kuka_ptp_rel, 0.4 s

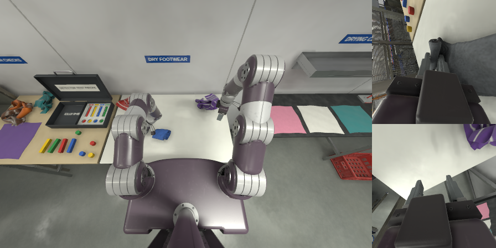R joints 5 51 -12 113 0 28 -75, 470 -227 1013, 1 0 -100, 94 -35 1, 60. L joints 1 69 28 66 123 -66 -101, 388 367 891, -39 75 -53, 32 -43 -85, 22. Torso joints 832. Base. Head 0 60. Camera 9 -1 1691, 50 0 -87, 0 -100 0

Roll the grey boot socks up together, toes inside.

R: PTP_REL {A1 0.09, A2 -0.11, A3 0.02, A4 0.15, A5 0.07, A6 -0.10, A7 -0.14}
L: PTP_REL {A1 -1.64, A2 -3.98, A3 0.21, A4 2.70, A5 2.04, A6 0.87, A7 -0.22}
L: GRIP(29.0)
